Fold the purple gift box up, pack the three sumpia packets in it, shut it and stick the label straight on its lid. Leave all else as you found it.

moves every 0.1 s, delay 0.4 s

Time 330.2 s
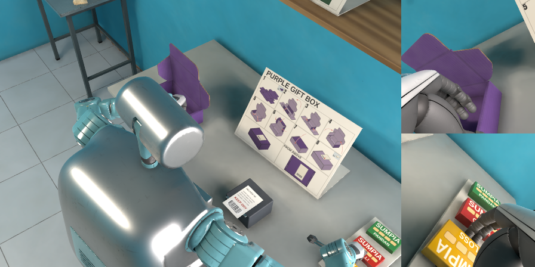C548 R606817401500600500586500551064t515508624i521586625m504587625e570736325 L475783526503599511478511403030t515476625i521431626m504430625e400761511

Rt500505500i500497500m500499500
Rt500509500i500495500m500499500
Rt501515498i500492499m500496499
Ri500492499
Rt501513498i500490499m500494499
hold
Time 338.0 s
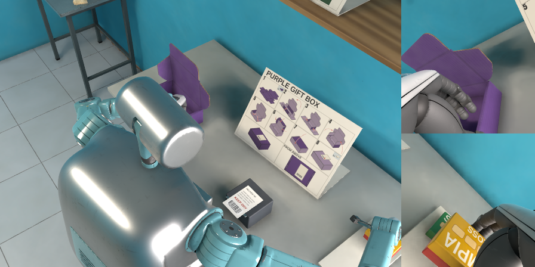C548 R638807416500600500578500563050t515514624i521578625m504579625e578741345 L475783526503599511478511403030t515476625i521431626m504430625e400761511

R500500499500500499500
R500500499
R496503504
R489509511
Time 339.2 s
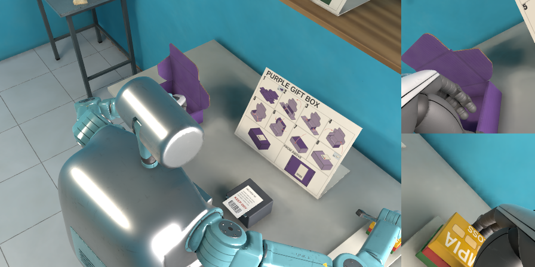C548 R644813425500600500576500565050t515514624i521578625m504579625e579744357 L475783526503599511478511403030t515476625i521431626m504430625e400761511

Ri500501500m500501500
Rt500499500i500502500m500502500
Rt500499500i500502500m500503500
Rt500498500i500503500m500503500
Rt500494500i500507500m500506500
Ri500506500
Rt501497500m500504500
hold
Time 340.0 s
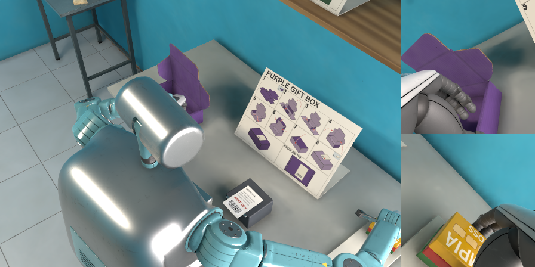C548 R644813425500600500576500565054t514511624i521581625m504581625e579745357 L475783526503599511478511403030t515476625i521431626m504430625e400761511

hold
hold
R500503500
R500507500
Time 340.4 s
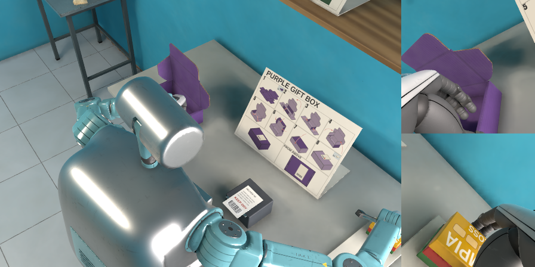C548 R644813425500600500576500565066t515506624i521587625m504587625e579745357 L475783526503599511478511403030t515476625i521431626m504430625e400761511

R500510500
R500511500
R500509500
hold
R500501500
hold
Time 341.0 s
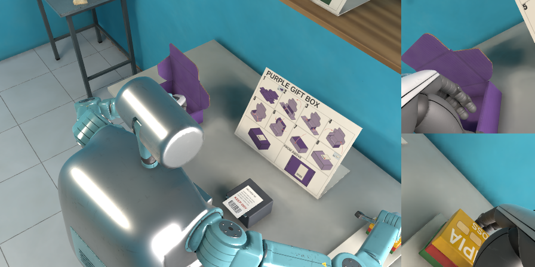C548 R644815425500600500576500565066t515506624i521587625m504587625e579746358 L475783526503599511478511403030t515476625i521431626m504430625e400761511

hold
Rt500506500i500494500m500494500
Rt500511500i500488500m500489500
Rt500512500i500488500m500488500
Rt500503500i500498500m500499500
Rt500507500i500497500
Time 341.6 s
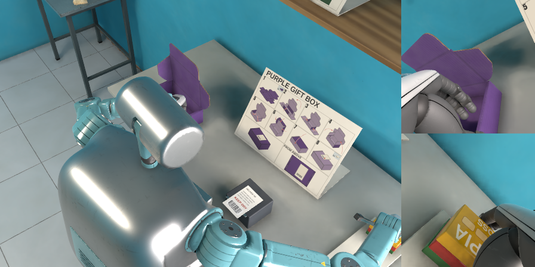C548 R644818425500600500576500565065t515506624i521587625m504587625e578747359 L475783526503599511478511403030t515476625i521431626m504430625e400761511

Rt501513498i500494499m500500499
Rm500498499
Rt501514498i500490499m500495499
Rm500494500
hold
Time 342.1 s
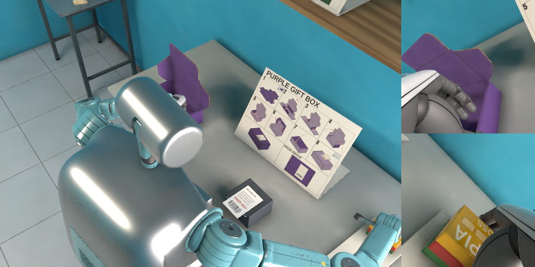C548 R643817425500600500576500565052t515513625i521580626m504581625e578747359 L475783526503599511478511403030t515476625i521431626m504430625e400761511

R500494500
R499484500
R497474501
R492472502
R484473503
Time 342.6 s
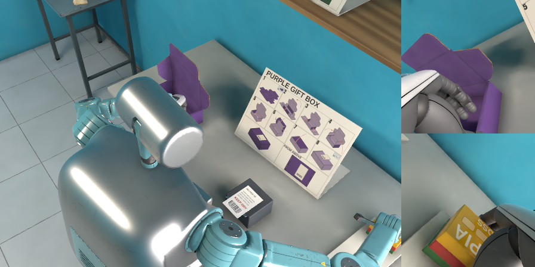C548 R643817425500600500576500565049t516515624i521579625m504580625e578747359 L475783526503599511478511403030t515476625i521431626m504430625e400761511

R475475505500499500500
R469475506
R466476506
R464478507500499501500
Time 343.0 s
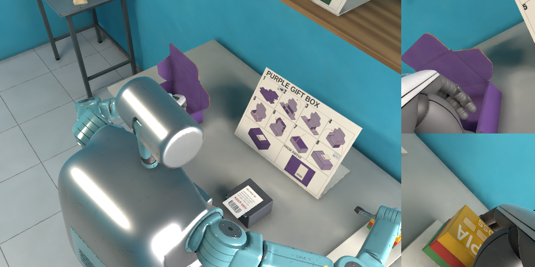C548 R641807425500600500576500565049t516515624i521579625m504580626e579743355 L475783526503599511478511403030t515476625i521431626m504430625e400761511

R463480507e499489488
R462484507500499500500
R460490507500498500500
R458496508
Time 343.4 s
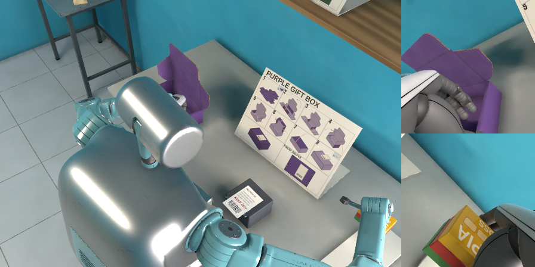C548 R626796428500600500575500566049t516515624i521579625m504580626e578738345 L475783526503599511478511403030t515476625i521431626m504430625e400761511

R458498508500499501500
R458498508500499501500
R457498508500498501500
R457498508
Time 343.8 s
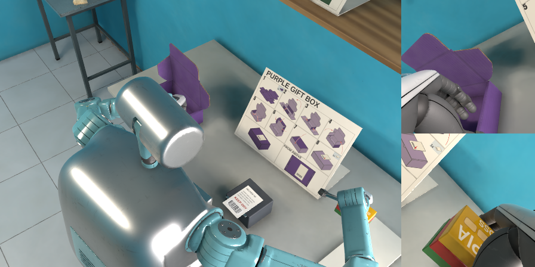C548 R611791430501600500574499567049t516515624i521579625m504580626e578736342 L475783526503599511478511403030t515476625i521431626m504430625e400761511

R458498508500499500500
R458499508500499500500
R457499508e503506516
R457498508500498501500
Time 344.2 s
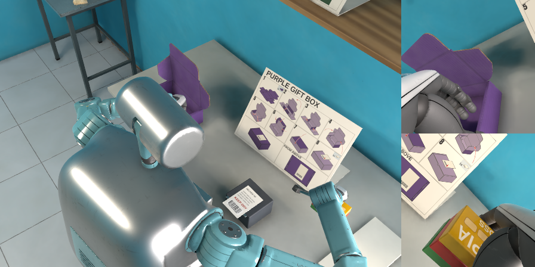C548 R592790433500600500573500568049t516515624i521579625m504580626e578737343 L475783526503599511478511403030t515476625i521431626m504430625e400761511

R458498508
R467499506
R484499503
hold
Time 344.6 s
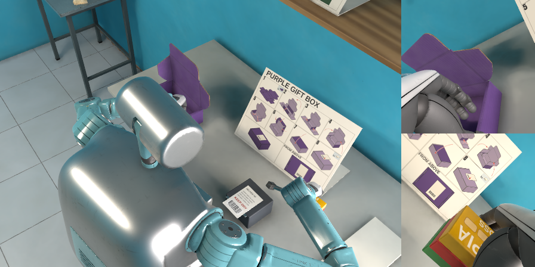C548 R574790436500600500572499569049t516515624i521579625m504580626e578740348 L475782526503599511478511403030t515476625i521431626m504430625e400761511

hold
hold
hold
hold
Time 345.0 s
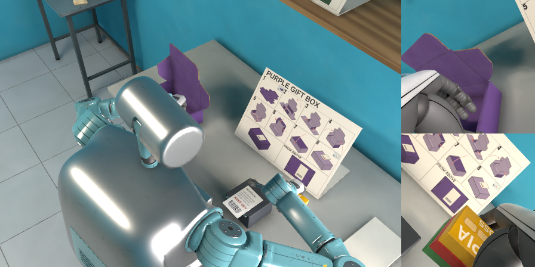C548 R563789438500600500571500570049t516515624i521579625m504580626e579744355 L475783526503599511478511403030t515476625i521431626m504430625e400761511

B498504498
B495511494
B491520490
B488528487
B485535484
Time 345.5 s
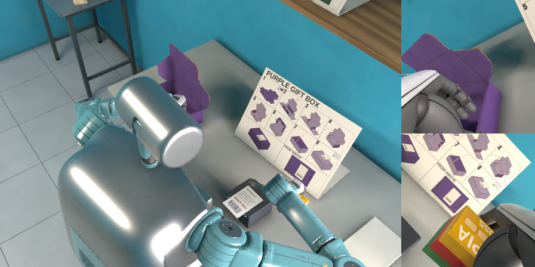C548 R563789438500600500571500570049t516515624i521579625m504580626e579744355 L475783526503599511478511403030t515476625i521431626m504430625e400761511

B482542480
B479548477
B477552475
B476556473
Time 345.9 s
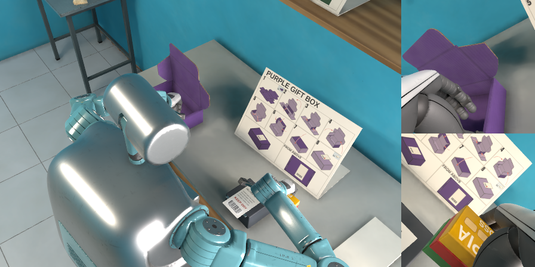C548 R554789438500600500574500568049t516515624i521579625m504580626e569744354 L470783529503599511475511404030t515476625i521431626m504430625e395761516

B475559472
B474561471
B474562470
B474562470
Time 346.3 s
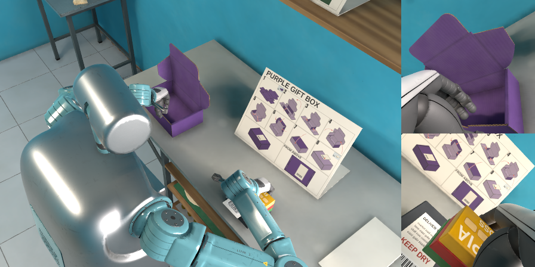C548 R535789440500600500578500562049t516515624i521579625m504580626e545744355 L457783537504599510468511406030t515476625i521431626m504430625e383761528

B475561471
B476559473
B477555474
B478550476
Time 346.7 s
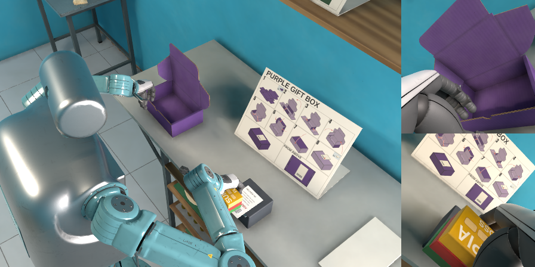C548 R511789444500600500584500555049t516515624i521579625m504580626e514744359 L442783548505599510459511409030t515476625i521431626m504430625e368761546

B480544478
B483538481
B486532485
B490525489
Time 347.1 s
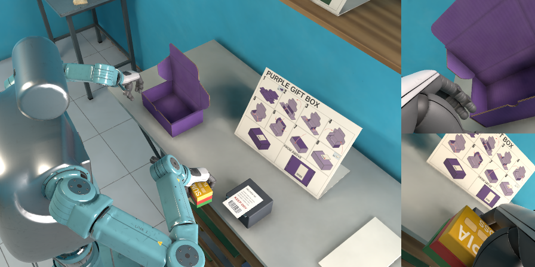C548 R487789451500600500589500546049t516515624i521579625m504580626e478744367 L428783561506599509451511414030t515476625i521431626m504430625e352761568

B493517492
B496508495
B500505497
B506512495
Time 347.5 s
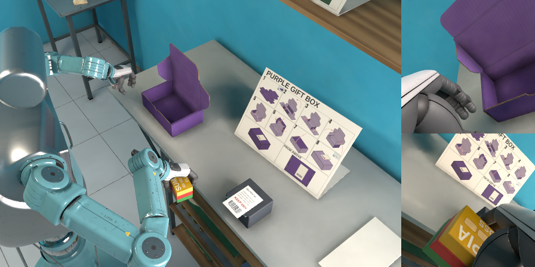C548 R475789456500600500591500542049t516515624i521579625m504580626e462744372 L421783568506599509447511416030t515476625i521431626m504430625e346761579

B512526490
B518538485
B522547481
B524551479
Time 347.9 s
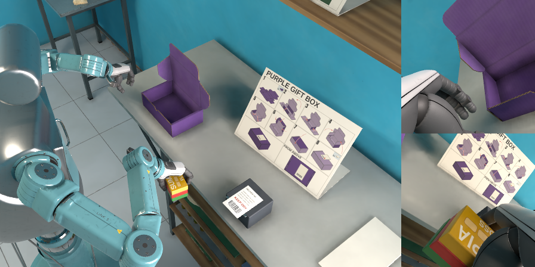C548 R473789457500600501591500541049t516515624i521579625m504580626e459744374 L422782570506599509445511417030t515476625i521431626m504430625e346761583

B524551479
B522547481
B518540484
B513529488
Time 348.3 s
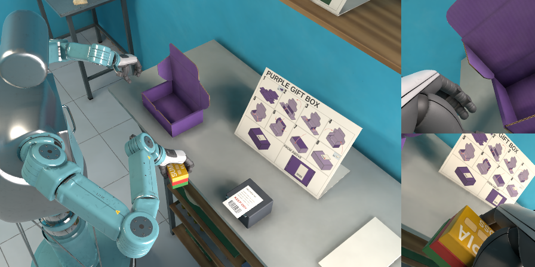C548 R473789471500600501593500536049t516515624i521579625m504580626e456744385 L427783586507599509442511420030t515476625i521431626m504430625e351761598

Rt500513499i499490499m501495499 B508516493
hold
hold
hold
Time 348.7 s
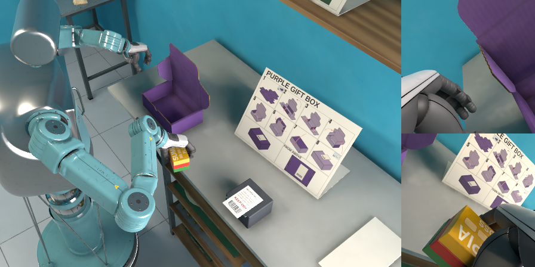C548 R475789486500600500595500531049t516515624i521579625m504580626e452744403 L435783604507599508437511423030t515476625i521431626m504430625e360761622

hold
hold
hold
hold
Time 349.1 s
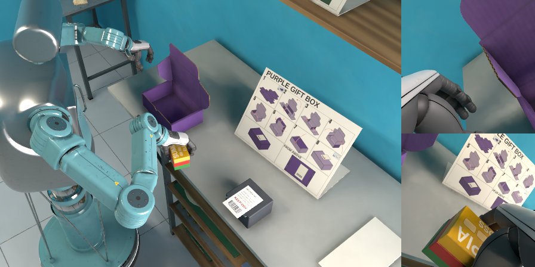C548 R475789487500600500595500530050t515514625i521579625m504579625e451744406 L436782605507599508437511423030t515476625i521431626m504430625e362761626

R496500519500498500500
R492501537500495500500
R491501546500494500500
R491501545500495500500
R491501544500495500500e514507544
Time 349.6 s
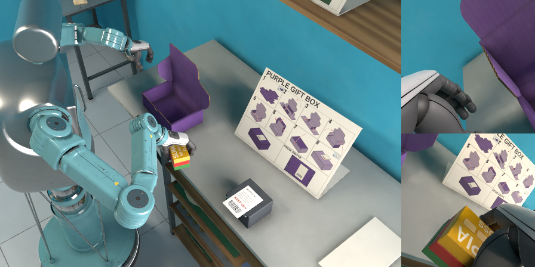C548 R475789488500600500595500530050t515514625i521579625m504579625e451744406 L436783605507599508437511423030t515476625i521431626m504430625e362761626

R491501544500494500500e511504543
R491501545500494499500e508505543
R490501545500494499500e505505543
R491501544500494500500e503503542
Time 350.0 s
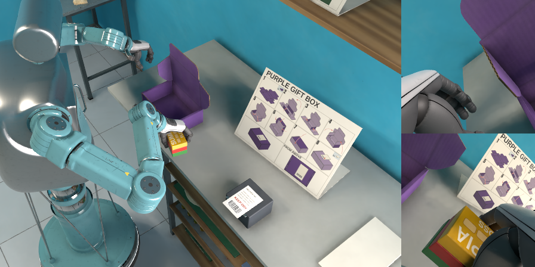C548 R470790507500600500592500538050t515514625i521579625m504579625e459750427 L436783606507599508437511423030t515476625i521431626m504430625e362761626

R491501544501495500500e500502541
R491501544501495500500e498501540
R491501545501494500500e496499540
R491501545500494500500e494498539
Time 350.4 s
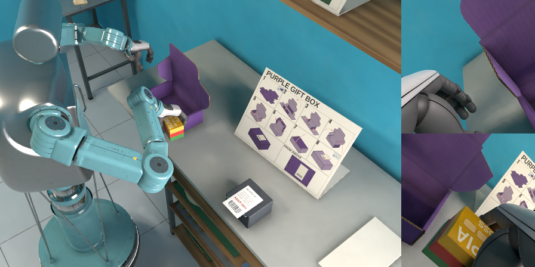C548 R466791526500600499589500546050t515514625i521579625m504579625e462752446 L436783606507599508437511423030t515476625i521431626m504430625e362761626

R492501544500495500500e492498539
R495503543501496500500t502514498i500491499e491497537
R500505542501497500500e490495535
R506507541501498499500e491488534
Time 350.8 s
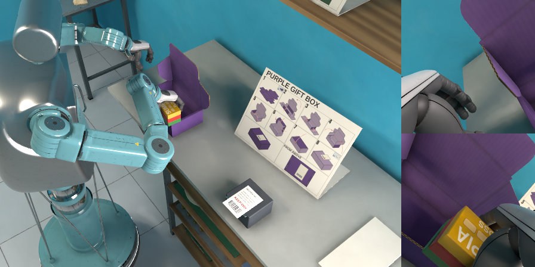C548 R463791543500600500585500552050t515514625i521579625m504579625e461752459 L436783606507599508437511423030t515476625i521431626m504430625e362761626

R510508537e490487531
R508505523e493492519
R504501508
hold
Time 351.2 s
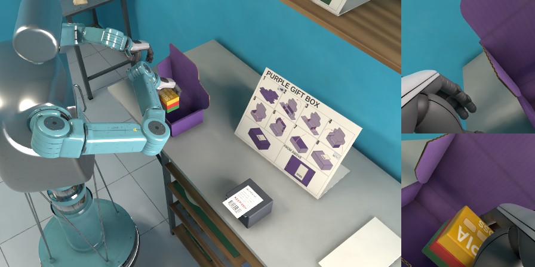C548 R461793562499600499582501557049t516514625i521579626m504579625e456750476 L436783606507599508437511423030t515476625i521431626m504430625e362761626

hold
hold
hold
R500515500
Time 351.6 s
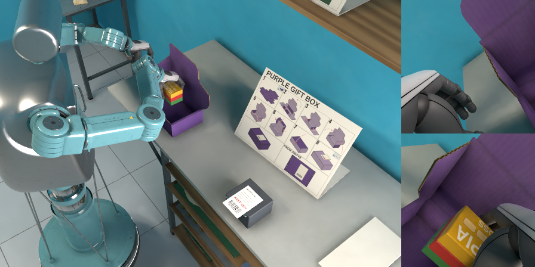C548 R463795572500600500581500558049t516515625i521579626m505579625e453746485 L436783606507599508437511423030t515476625i521431626m504430625e362761626

R500530500
R500537500
R500534500
R500530500
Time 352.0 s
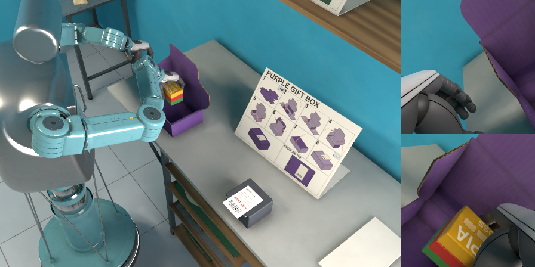C548 R463797572500600500581500558049t516515625i521579626m505579625e453748485 L436783606507599508437511423030t515476625i521431626m504430625e362761626

R500524500
R500520500
R500516500
R500509500
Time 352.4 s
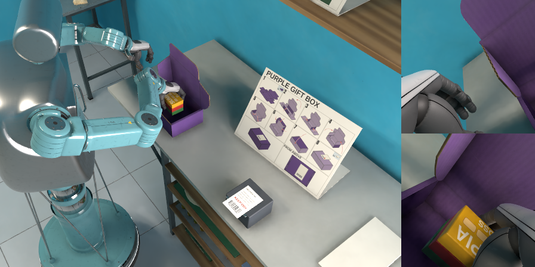C548 R463810572500600500581500558049t516515625i521579626m505579625e450753485 L436783606507599508437511423030t515476625i521431626m504430625e362761626

hold
hold
hold
hold
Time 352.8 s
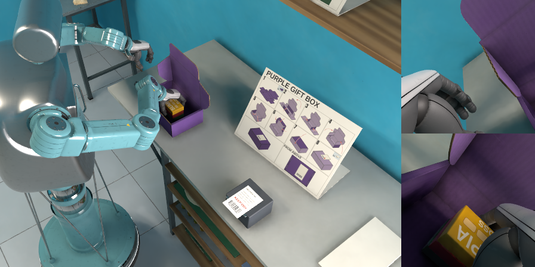C548 R464819572500600500581500558049t516515625i521579626m505579625e447757485 L436783606507599508437511423030t515476625i521431626m504430625e362761626

hold
R500499499
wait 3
Rt500507499i500495499m500498499
Rt500499500i500499500m500499500
Ri500501500m500501500
